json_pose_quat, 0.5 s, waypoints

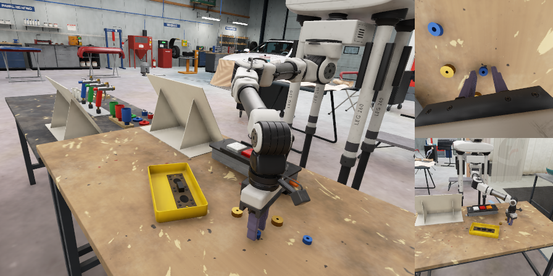R 825 212 20, 0 0 -100, 98 20 0, 33. Base. Camera 1222 463 407, -63 -69 -36, -75 65 6
{"arm": {"position": [0.825, 0.212, 0.020], "rotation": [0.002, -0.634, -0.774, -0.001], "gripper": 0.033}, "base": [0.000, 0.000, 0.000]}

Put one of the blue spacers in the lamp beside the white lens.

{"arm": {"position": [0.825, 0.212, 0.016], "gripper": 0.013}, "base": [0.001, -0.001, 0.000]}
